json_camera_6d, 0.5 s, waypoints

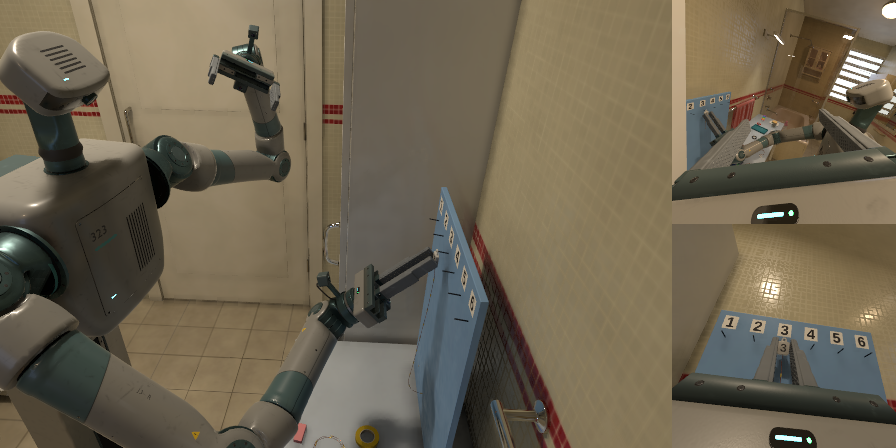R 174 67 833, 75 -54 -38, -6 51 -86, 21. L -197 -286 947, 15 57 -81, -88 -30 -37, 128. Camera 952, 1 -85 -52
{"right": {"position": [0.174, 0.067, 0.833], "rotation": [-0.657, -0.665, -0.355, -0.058, 0.514, -0.856], "gripper": 0.021}, "left": {"position": [-0.197, -0.286, 0.947], "rotation": [0.452, -0.764, -0.460, -0.880, -0.297, -0.372], "gripper": 0.128}}

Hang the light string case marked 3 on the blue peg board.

{"right": {"position": [0.184, 0.069, 0.834], "rotation": [-0.649, -0.671, -0.359, -0.059, 0.515, -0.855], "gripper": 0.014}, "left": {"position": [-0.197, -0.286, 0.946], "rotation": [0.452, -0.764, -0.460, -0.880, -0.297, -0.372], "gripper": 0.128}}
